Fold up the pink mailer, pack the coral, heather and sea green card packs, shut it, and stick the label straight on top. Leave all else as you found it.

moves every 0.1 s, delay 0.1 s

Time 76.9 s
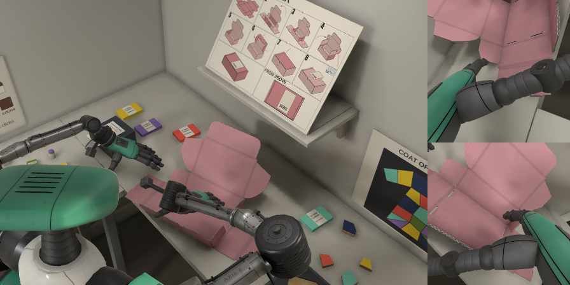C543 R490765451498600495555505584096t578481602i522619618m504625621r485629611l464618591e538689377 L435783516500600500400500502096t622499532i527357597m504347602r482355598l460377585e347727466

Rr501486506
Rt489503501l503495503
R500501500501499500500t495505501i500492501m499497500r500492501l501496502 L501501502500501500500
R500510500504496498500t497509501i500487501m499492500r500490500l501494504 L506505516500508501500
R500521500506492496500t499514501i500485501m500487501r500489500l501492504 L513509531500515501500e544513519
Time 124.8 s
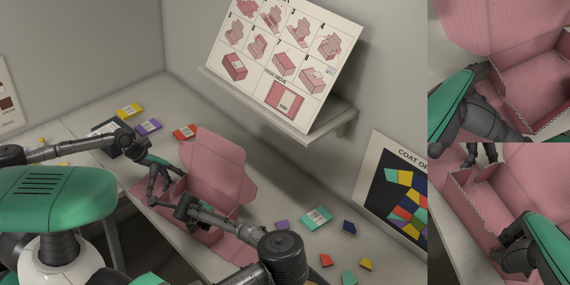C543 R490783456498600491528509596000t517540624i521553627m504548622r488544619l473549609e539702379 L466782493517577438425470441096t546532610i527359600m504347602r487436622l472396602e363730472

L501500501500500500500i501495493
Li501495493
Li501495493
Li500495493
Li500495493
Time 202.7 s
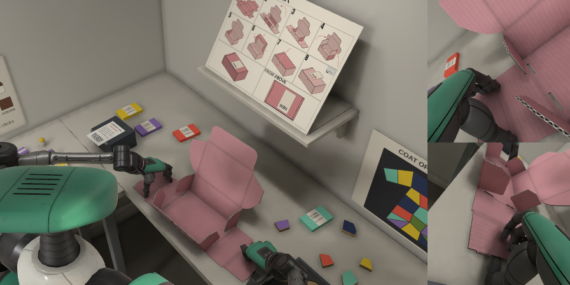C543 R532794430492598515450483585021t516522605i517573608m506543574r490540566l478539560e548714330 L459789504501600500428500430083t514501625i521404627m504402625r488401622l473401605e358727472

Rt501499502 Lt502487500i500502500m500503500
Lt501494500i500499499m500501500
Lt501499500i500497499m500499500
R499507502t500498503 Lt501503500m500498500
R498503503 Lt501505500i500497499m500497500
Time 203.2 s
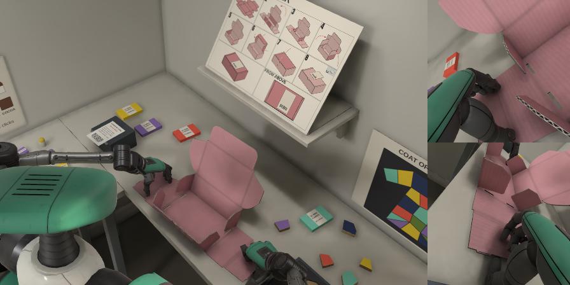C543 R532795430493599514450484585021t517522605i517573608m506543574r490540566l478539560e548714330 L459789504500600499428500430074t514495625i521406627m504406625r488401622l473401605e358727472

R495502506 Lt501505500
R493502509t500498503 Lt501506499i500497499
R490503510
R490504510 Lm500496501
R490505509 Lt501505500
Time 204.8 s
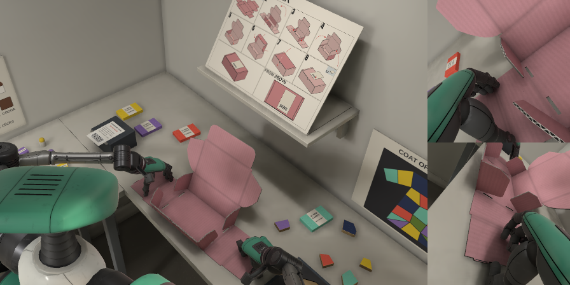C543 R529794433493599515450484585025t516518606i517573608m506543574r490540566l478539560e547720330 L459789505500600501429501430084t511502625i521401626m503404625r488401622l473401605e358727472

Re496517496
Re495518496
Re494520496
Rt505509500e494520496
Re494520497
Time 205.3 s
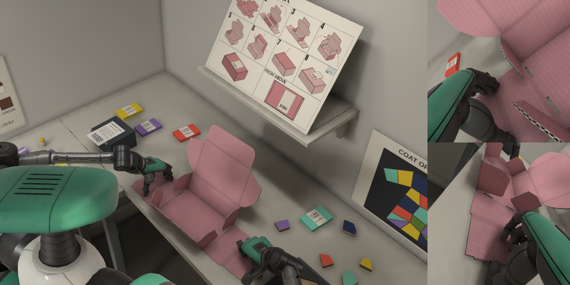C543 R529794433493599515450483585024t516519606i517573608m506543574r490540566l478539560e545726328 L459789505500600501429501430084t511502625i521401626m503404625r488401622l473401605e358727472

Rt505509500e493522497
Re491523497
R495505503e490524498
Rt506509500e488526498
Re486528498
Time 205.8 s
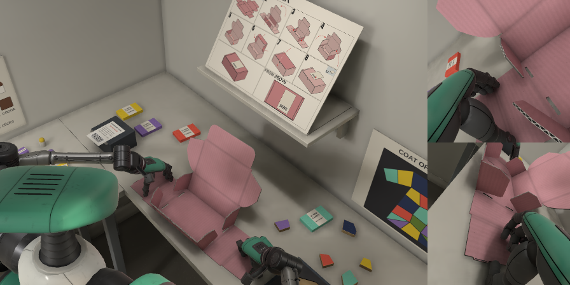C543 R529794434493599515450483585024t516519607i517573608m506543574r490540566l478539560e542735326 L459789505500600501429501430084t511502625i521401626m503404625r488401622l473401605e358727472

Re484530499
Re482531500
R496504502e483528501
R497498501e490515500
R497492502
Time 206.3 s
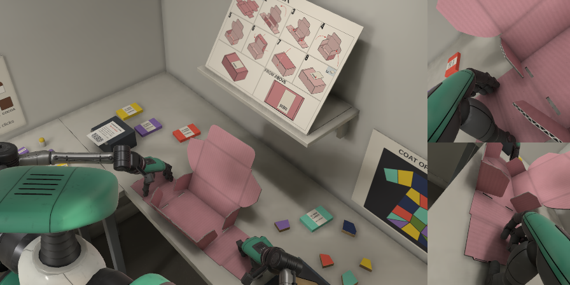C543 R529794434492599515449483585024t516519607i517573608m506543574r490540566l478539560e535748326 L459789505500600501429501430084t511502625i521401626m503404625r488401622l473401605e358727472

R497487503
R496484504501500501500
R494482506502500502500t502508498
R492481509504500503500t501508497
R490480511508501505500
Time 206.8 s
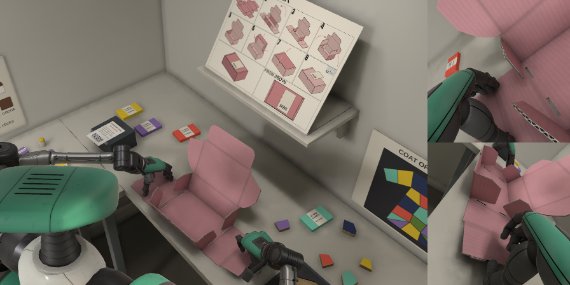C543 R528787434491598517449481584024t519519609i517573608m506543574r490540566l478539560e535748326 L459789505500600501429501430085t510503625i521401626m503404625r488401622l473401605e358727472

R489482512511501507500
R490487511511500507500t500508499
R493493507509500506500
R499497501t499504500
R506497494504501502500t498502501
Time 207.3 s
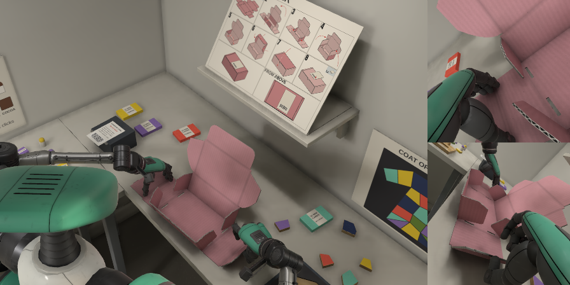C543 R524779438482593532453463580018t519525606i517573608m506543574r490540566l478539560e533750324 L458789505500600501429501430084t511502625i521401626m503404625r488401622l473401605e358727472

R514494485505502503500t498498501
R518491478508503505500t498495501
R518490477512505507500
R516490479515505508500t499497500
R514491481515505508500
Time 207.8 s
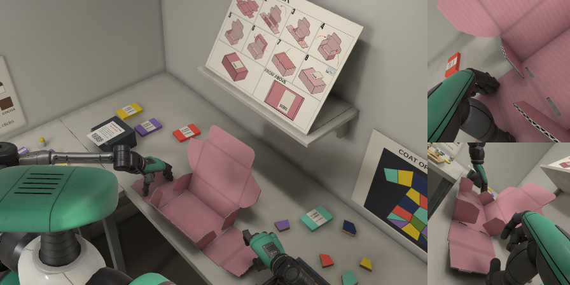C543 R530775430477586546460449576021t517522607i517573608m506543574r490540566l478539560e529749314 L459789505500600501429501430085t511503625i521401626m503405625r488401622l473401605e358727472

R511493485512504506500e478513485
R507497492506503503500e488506492
R503500499502501501500e497502498
hold
hold
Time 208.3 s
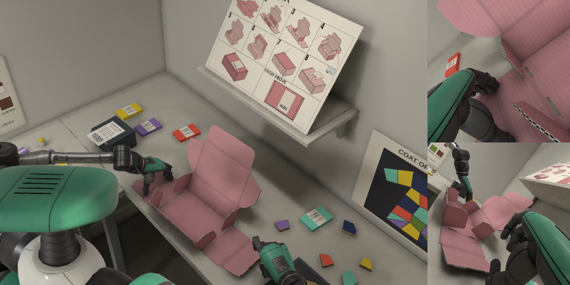C543 R534772425474577559468436569022t516521607i517573608m506543574r490540566l478539560e521754307 L459789505500600501429501430085t511503625i521401626m503405625r488401622l473401605e358727472

R500500501
hold
Ri500501501
Rt501496506i500506508m500501508r500499503
Rt502486515i501517516m499506527r500498518l501497510
Rt502475516i502527514m498532545r497519546l500505533
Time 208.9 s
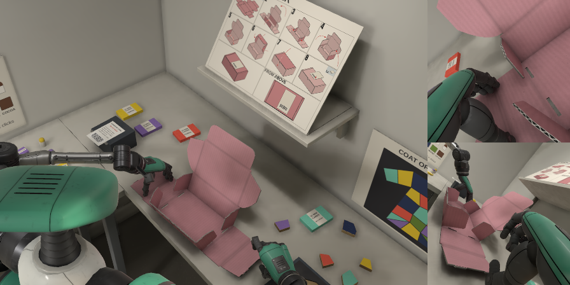C543 R533772425474577559468436570032t517516614i516581618m506543586r490538572l479538562e521754307 L459789505500600501429501430085t511503625i521401626m503405625r488401622l473401605e358727472

Rt499473509i504521507m498554539r497551551l496534547
Rt498481502m499549521r497561533l491563531
Rt497492499i503505499m500528504r500545509l493553510
Rt498497499m500515500r501522498l498529495
Rr501510498l501511495
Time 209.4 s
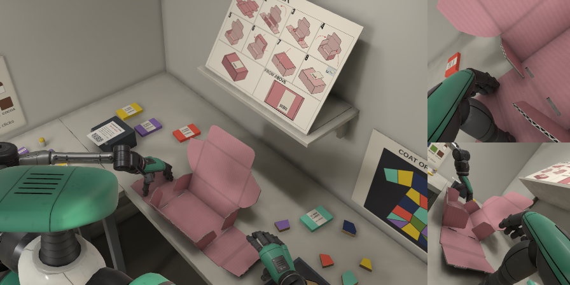C543 R533772425474577559468436570096t516489623i521604624m504599625r487600623l471596606e521754307 L459789505500600501429501430085t511503625i521401626m503405625r488401622l473401605e358727472

Ri500501500r500505499l501506497
R498505503500500501500t500509501i500491501m500493500r500496500l500495502
R491518508502500502500t500515502i500485502m500488500r500489500l500493504
R486527512504500502500t500514501i500486501m500488500r500488500
R485527512505498502500t500506500i500495500m500495500r500489500l500495502
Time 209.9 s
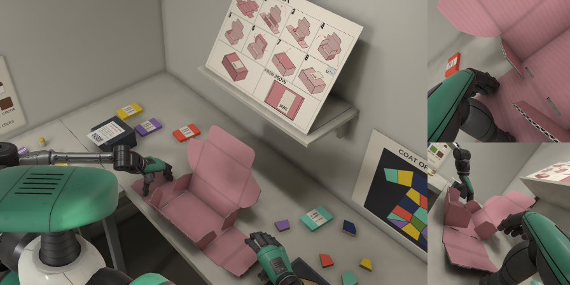C543 R531776427472575560469434568081t515499625i521594626m504597625r488598622l472597606e520755308 L459789505500600501429501430085t511503625i521401626m503405625r488401622l473401605e358727472

R486519513504494502500t500503500i500498500m500495500r500495500l500498501
R483511517503491502500t500506500i500497500m500498500r500497500l500497501
R480504521503489502500t500501500i500499500m500499500
R479501522503488502500m500498500
R482498522503488502500l500499501
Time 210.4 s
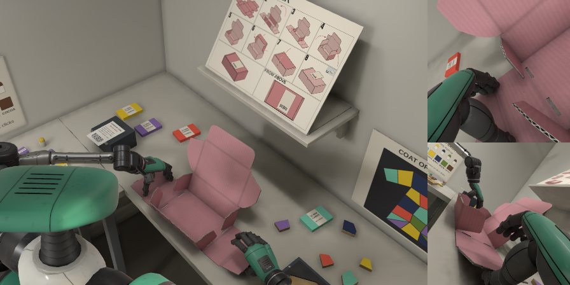C543 R521782436460569560462428558071t515505624i521589625m504591625r488590622l472592608e517765320 L459789505500600501429501430085t511503625i521401626m503405625r488401622l473401605e358727472

R485494520503489502500e507503527
R488487517503491503500
R492479514504492504500
R493475512504493504500
R492473512505495504500
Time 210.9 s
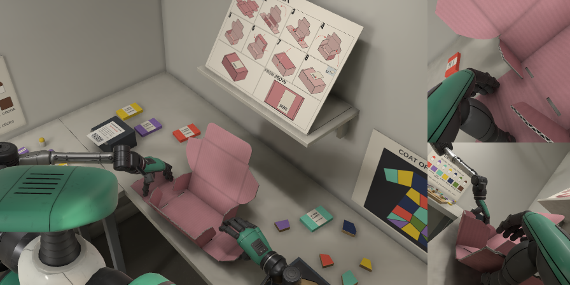C543 R515776443448564557457423547072t515502624i521589625m504589625r488590622l472591609e519766330 L459789505500600501429501430085t511503625i521401626m503405625r488401622l473401605e358727472

R489475513505496505500t500503500
R486477515505496505500
R484481517504496505500
R482485519504496504500
R481490520503497504500
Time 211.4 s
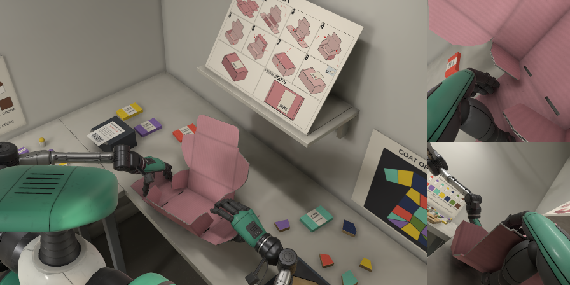C543 R508764449440555558460417538073t515501624i521589625m504589625r488590622l472591609e519767338 L459789505500600501429501430085t511503625i521401626m503405625r488401622l473401605e358727472

R480495522503498504500t499506501e495504518
R480500522502498504500t499509501
R485502518t500510501
R487503514499500501500t500508501i500498500m500499500r500496500l500498501
R488505514498500498500t500510501i500496500m500498500r500499500l501500500
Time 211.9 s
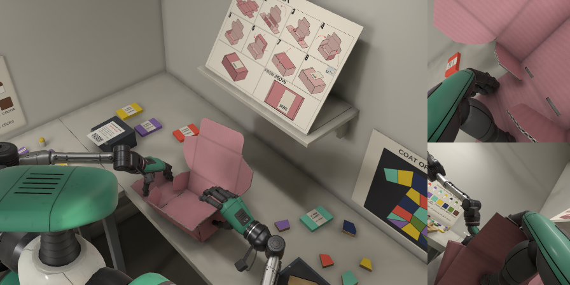C543 R500761458436551557462414534075t515500624i521589625m504589625r488590622l472591609e518769347 L459789505500600501429501430085t511503625i521401626m503405625r488401622l473401605e358727472

R488506514497500497500
R490506512498500498500
R492505508499500500500
hold
Rl499500500
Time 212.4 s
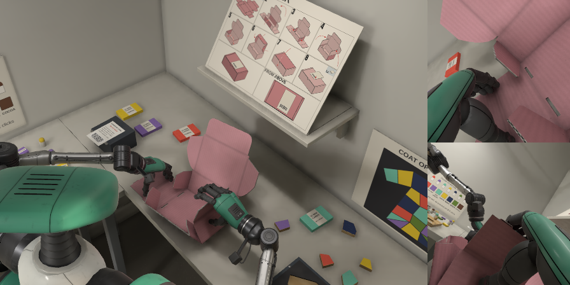C543 R497763461439558555457418538076t516496624i521586625m504588625r488589622l473592608e519767349 L459789505500600501429501430085t510503625i521401626m503404625r488401622l473401605e358727472

hold
hold
hold
hold
R498502503501500501500t500511500i500499500m500498500r500494500l500501500
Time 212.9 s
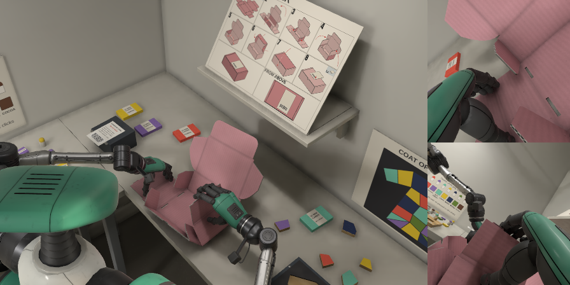C543 R497763461439557555458418538070t515502625i521586625m504588625r488589622l472590609e518768350 L459789505500600501429501430085t510503625i521401626m503404625r488401622l473401605e358727472

Rt500511500i500498500
R499502503t500510500i500497500m500497500r500494500
Ri500496500m500497500r500496500l500499500
Rr500496500
R502501500t500505500i500499500m500499500r500499500l500501500
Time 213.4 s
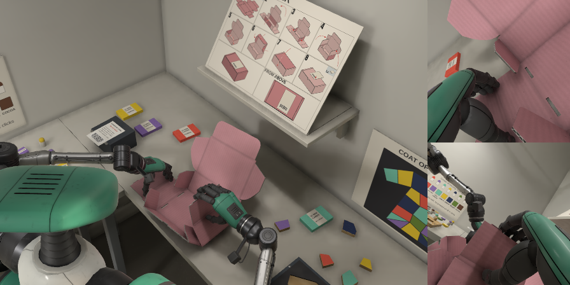C543 R496763462439557555457418538060t515508625i521583625m504584625r488582622l473590609e518768350 L459789505500600501429501430085t510503625i521401626m503404625r488401622l473401605e358727472

R507499494501500502500t500495501i500509501m500509501r500510501l500506498
R513497489t500483500i500520500m500519500r500520501l500512495
R517497484t500480498i500521498m500521499r500523499
R520497481t500484497m500513499l499508496
R522499479t500490497r500507499
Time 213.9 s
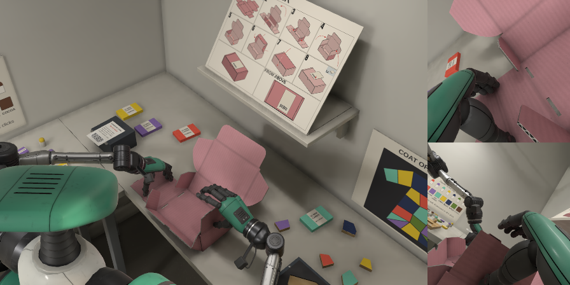C543 R501761456438555556459417537096t515491624i521603625m504604625r488603622l472601604e519768347 L459789505500600501429501430085t511503625i521401626m503405625r488401622l473401605e358727472

R524501477500500500500t500495499e507494481
R525503476499500499500t500501500i500501500e508493480
R526503476t500503501e508493481
R524504477498500499500
R519503483
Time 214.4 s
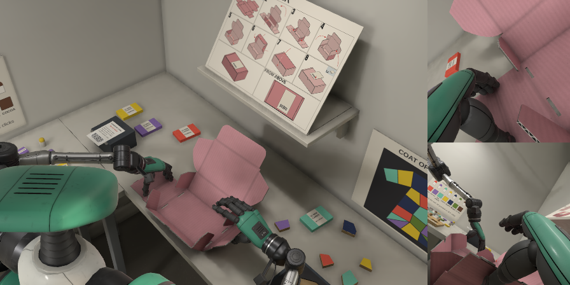C543 R513762444439556555458417537096t515487622i521606624m504606625r488607622l472604602e522765337 L459789505500600501429501430085t511503625i521401626m503405625r488401622l473401605e358727472

R510502492499500499500
R503501499
hold
hold
hold
hold
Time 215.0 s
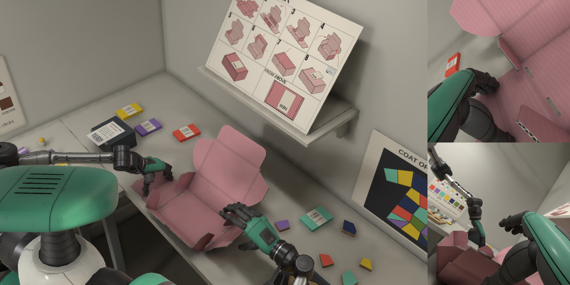C543 R517762440439557555457418538096t515488623i521606624m504606625r488607622l472604602e523764334 L459789505500600501429501430085t511503625i521401626m503405625r488401622l473401605e358727472

hold
R501501502
hold
R501501502
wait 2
R500502501499500499500t500507502i500498501m500498500r500498500l500498501
R500504502498499498500t500510501i500495501m500495500r500495500l501497502
R499505502498499497500
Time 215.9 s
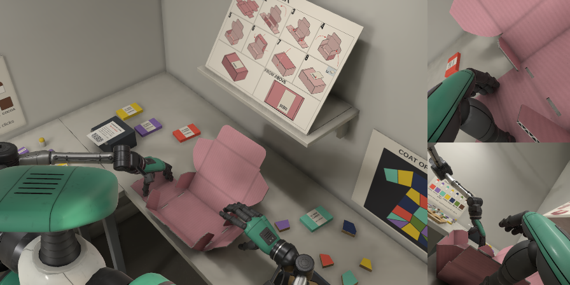C543 R517763441440559554456419539095t515494624i521603625m504604625r488604622l472602603e524763334 L459789505500600501429501430085t511503625i521401626m503405625r488401622l473401605e358727472

R499504501497500497500t500505500i500493500m500495500r500496500l500498501
R499504501497500497500t500505500i500494500m500495500r500496500l500496502
R500505501t500506500i500494500m500495500r500496500l500495502
R500505502498499498500t500506500i500494500m500495500r500496500l500495502
R500504502497499497500t500506500i500494500m500495500r500496500l500495502
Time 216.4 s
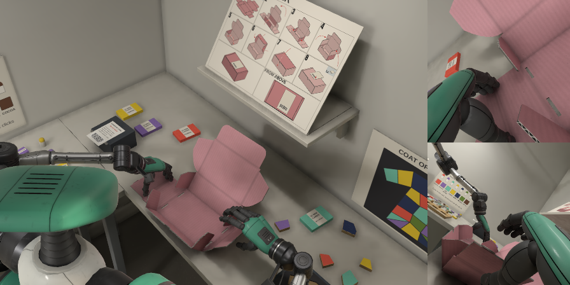C543 R517765441442563552453422541078t515502624i521594625m504596625r488598622l473594607e524763334 L459789505500600501429501430085t511503625i521401626m503405625r488401622l473401605e358727472

R500504501497500497500t500506500i500494500m500495500r500495500l499494501
R499504501498500497500t500505500i500494500m500495500r500495500l499495501
R499505501498500498500t500505500i500494500m500495500r500495500l499497500
R499504502498499498500t500504500i500494500m500495500r500495500l499501499
R499504502497499497500t500504500i500494500m500495500r500495500l499503498
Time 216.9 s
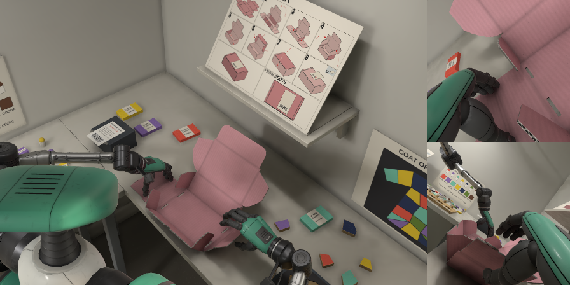C543 R516767441445568548448427544060t515511624i521583625m504588625r488590622l473582611e526762334 L459789505500600501429501430085t511503625i521401626m503405625r488401622l473401605e358727472

R500504501497500497500t500504500i500495500m500495500r500495500l499504498
R500504501497500497500t500504500i500495500m500495500r500495500l499507498
R499505501498500498500t500504500i500495500m500495500r500495500l499508498
R499504502498499498500t500504500i500495500m500495500r500495500
R499504502498500497500t500503500i500495500m500495500r500495500
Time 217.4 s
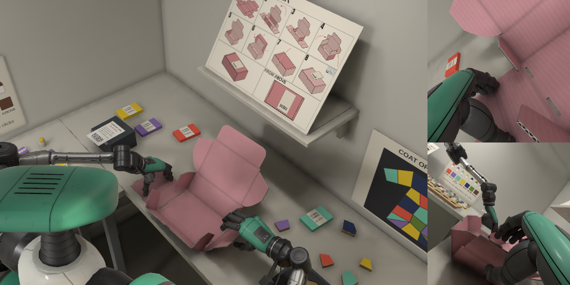C543 R516769441448572545445431547047t515516624i521576625m504581625r488582622l473587610e527761334 L459789505500600501429501430085t511503625i521401626m503405625r488401622l473401605e358727472

R500504502497500497500t500503500i500495500m500495500r500495500
R500504501497500497500t500503500i500496500m500495500r499495500
R500504501498499498500t500503500i500495500m500495500r499495500
R499505501498499498500t500503500i500496500m500495500r500495500
R499505502498500498500t500503500i500496500m500495500r500495500
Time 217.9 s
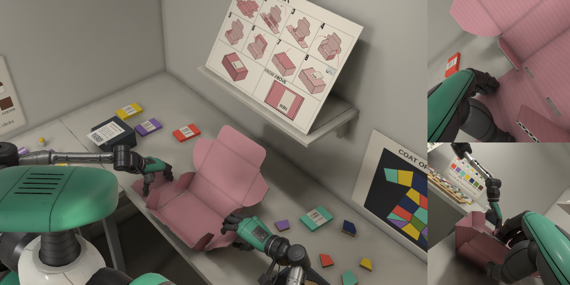C543 R515771441451576542441435549035t515521624i521568625m504573625r487574622l472590609e528760335 L459789505500600501429501430085t511503625i521401626m503405625r488401622l473401605e358727472

R500504502498500497500t500503500i500496500m500495500r500495500
R500502501t500503500i500496500m500495500r500495500
R500501501499500499500t500504500i500495500m500495500r500495500
R500501501499500500500i500495500m500495500r500495500
Rt500504500i500495500m500495500r500495500
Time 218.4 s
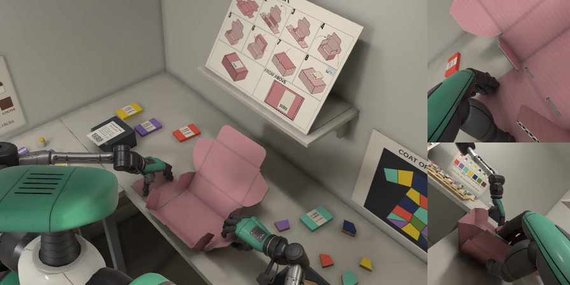C543 R515773441453579540439439550023t515525624i521562625m504565625r487567622l472590609e528759335 L459789505500600501429501430085t511503625i521401626m503405625r488401622l473401605e358727472

Rt500504500i500495500m500495500r500495500
Rt500504500i500495500m500495500r500495500
Rt500504500i500495500m500495500r500494500
Rt500504500i500495500m500495500r500494500
Rt500504500i500495500m500495500r500494500
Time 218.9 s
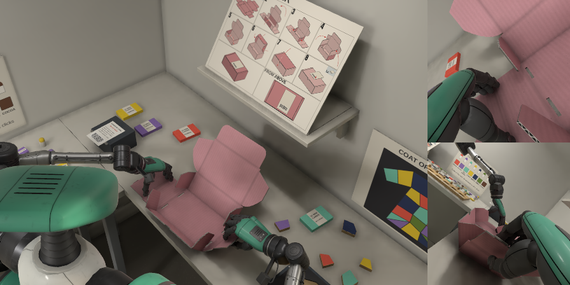C543 R515773441453579540439439550010t515531624i521554626m504557626r487558622l472590609e528759335 L459789505500600501429501430085t511503625i521401626m503405625r488401622l473401605e358727472

Rt500504500m500494500r500494500
Rt499504500
Rt499502500
Rt501515495i499489496m500497498r500495500
Rt504531485i498480491m501492495l501499500
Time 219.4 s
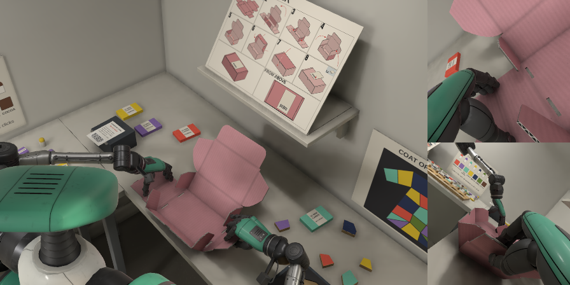C543 R515773441453579540439439550001t515535625i521551626m504551626r487551622l472590609e528759335 L459789505500600501429501430085t511503625i521401626m503405625r488401622l473401605e358727472

Rt506541475i497474486m501489493l501498501
Rt506539476r501493496
R500500502496500495500t505539476i497473485m500488493r502492496l500498501
R499499502491500489500t505539477
R499499503487500485500m500489494l500499500
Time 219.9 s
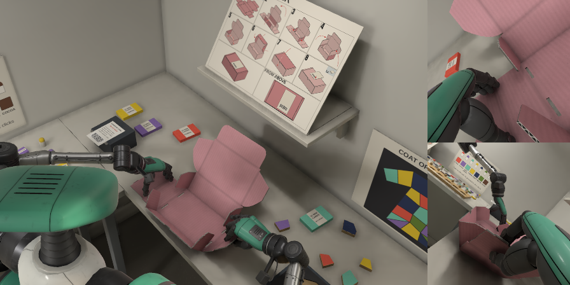C543 R515773441456582537437443552000t516538623i521550625m504549624r487548622l472588610e529758335 L459789505500600501429501430085t511503625i521401626m503405625r488401622l473401605e358727472

R499500503487500484500
R499501502487501484500
R500503501487501484500
R500505501487501484500
R500506502487500484500
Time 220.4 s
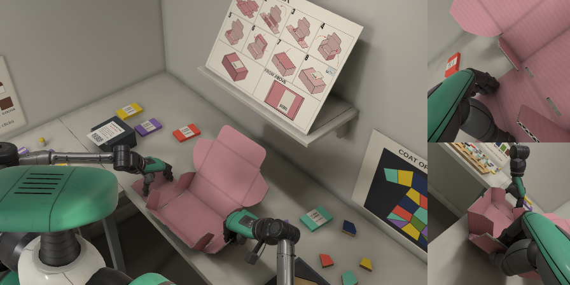C543 R515774441481597516425475562000t516537624i521549625m502548624r488547622l472584611e535751339 L459789505500600501429501430085t511503625i521401626m503405625r488401622l473401605e358727472

R499508502487500484500
R498509503487500484500
R497511503487501484500
R497511504487501485500
R497511504489500487500
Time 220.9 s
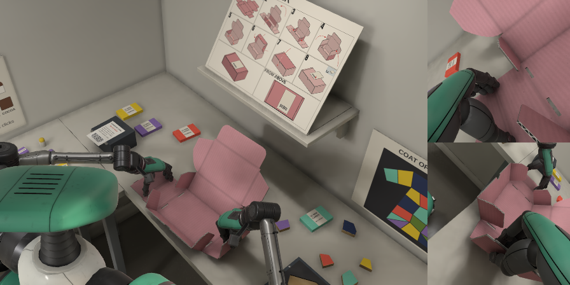C543 R516778440508599494424510564000t516537624i521549625m502548624r488547622l472584611e538747349 L459789505500600501429501430085t511503625i521401626m503405625r488401622l473401605e358727472

R497510504492500490500
R497509504495500493500
R497508504497500496500
R498506504
R498504503
